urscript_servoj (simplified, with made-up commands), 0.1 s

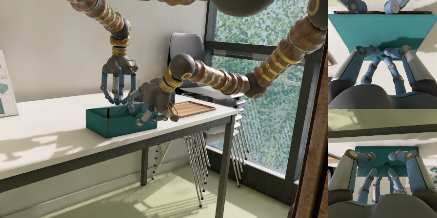R joints 39 52 -101 129 8 -103 37, 621 -42 823, 69 -6 -72, 57 66 49, 57, tips 0 -39 179, 38 0 178, 0 38 179, -37 0 179. L joints 11 94 -108 74 99 -74 11, 760 -39 850, 0 0 -100, -65 76 0, 21, tips 0 20 178, 21 0 179, 0 -21 179, -22 0 179. Torso joints 247. Base. Camera -200 715 1128, 66 -71 -24, -72 -69 6
right: servoj([0.6777, 0.9130, -1.7674, 2.2433, 0.1355, -1.8032, 0.6397])
right: rq_move(181)
right: set_thumb([0.000, -0.039, 0.179])
right: set_index([0.038, 0.000, 0.178])
right: set_middle([0.000, 0.038, 0.179])
right: set_ring([-0.037, 0.000, 0.179])
left: servoj([0.1953, 1.6415, -1.8835, 1.2893, 1.7313, -1.2919, 0.1948])
left: rq_move(227)
left: set_thumb([0.000, 0.020, 0.178])
left: set_index([0.021, 0.000, 0.179])
left: set_middle([0.000, -0.021, 0.179])
left: set_ring([-0.022, 0.000, 0.179])
set_torso([0.247])
set_base([0.000, 0.000, 0.0000])

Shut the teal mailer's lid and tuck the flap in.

right: servoj([0.6766, 0.9082, -1.7641, 2.3020, 0.1325, -1.8625, 0.6443])
right: rq_move(175)
right: set_thumb([0.000, -0.039, 0.178])
right: set_middle([-0.002, 0.043, 0.180])
right: set_ring([-0.040, 0.002, 0.180])
left: servoj([0.2003, 1.6259, -1.8921, 1.3070, 1.7144, -1.2737, 0.2118])
left: rq_move(219)
left: set_thumb([0.000, 0.026, 0.181])
left: set_index([0.026, -0.001, 0.181])
left: set_ring([-0.021, 0.000, 0.179])
set_base([0.000, 0.000, -0.0003])
